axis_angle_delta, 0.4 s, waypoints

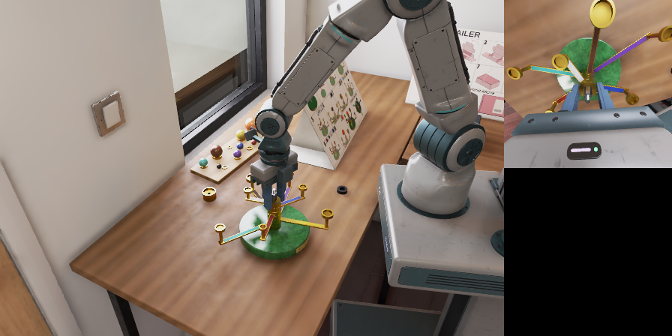R 436 70 115, 0 1 -100, -61 -79 -1, 33. Base. Camera 338 831 758, 16 -80 -58, -99 -17 -3

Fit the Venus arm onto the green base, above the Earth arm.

position: 0.0 -0.1 0.0; rotation: -0.71 0.01 -0.71 0.8; gripper: 4.5
base: 0.0 0.0 0.0
